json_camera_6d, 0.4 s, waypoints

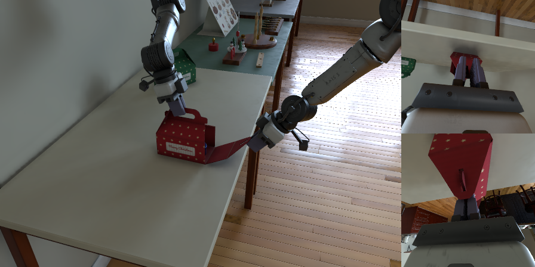R -63 -69 1053, 33 85 41, 35 -51 79, 4. L 158 29 1021, -58 55 60, -34 51 -79, 13. Base. Camera 1452, 0 -84 -54
{"right": {"position": [-0.063, -0.069, 1.053], "rotation": [-0.879, 0.118, 0.462, 0.347, -0.508, 0.789], "gripper": 0.004}, "left": {"position": [0.158, 0.029, 1.021], "rotation": [0.740, 0.664, 0.104, -0.342, 0.506, -0.792], "gripper": 0.013}, "base": [0.000, 0.000, 0.000]}

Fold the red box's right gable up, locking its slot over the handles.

{"right": {"position": [-0.062, -0.068, 1.053], "rotation": [-0.879, 0.119, 0.461, 0.345, -0.507, 0.790], "gripper": 0.000}, "left": {"position": [0.112, -0.013, 1.013], "rotation": [0.699, 0.700, 0.146, -0.343, 0.506, -0.791], "gripper": 0.013}, "base": [0.000, 0.000, 0.000]}
